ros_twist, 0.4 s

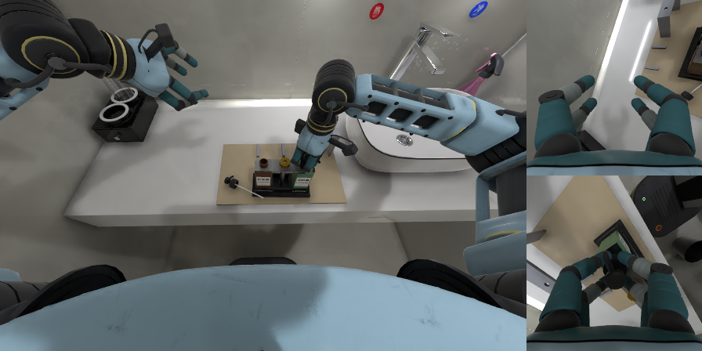R 398 -127 156, 0 0 -100, -79 61 0, 7, tips 19 -11 130, 19 12 130, -19 13 130, -19 -8 129. L 501 153 327, 62 -44 -65, -78 -31 -54, 51, tips 19 34 131, 19 -34 131, -19 -34 131, -19 34 131. Camera 120 -2 562, 50 -1 -86, -2 -100 0

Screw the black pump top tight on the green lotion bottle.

right_twist: {linear: {x: -0.001, y: 0.000, z: 0.001}, angular: {x: 0.00, y: 0.00, z: 0.71}}
right_gripper: {position: 0.000}
right_thumb: {thumb_x: -0.002, thumb_y: -0.003, thumb_z: 0.002}
right_index: {index_x: 0.000, index_y: 0.008, index_z: 0.005}
right_middle: {middle_x: 0.000, middle_y: 0.006, middle_z: 0.005}
right_ring: {ring_x: 0.000, ring_y: -0.007, ring_z: 0.005}
left_twist: {linear: {x: -0.010, y: -0.006, z: -0.027}, angular: {x: -0.11, y: 0.21, z: 0.18}}
left_gripper: {position: 0.051}
left_thumb: {thumb_x: 0.000, thumb_y: 0.000, thumb_z: 0.000}
left_index: {index_x: 0.000, index_y: 0.000, index_z: 0.000}
left_middle: {middle_x: 0.000, middle_y: 0.000, middle_z: 0.000}
left_ring: {ring_x: 0.000, ring_y: 0.000, ring_z: 0.000}
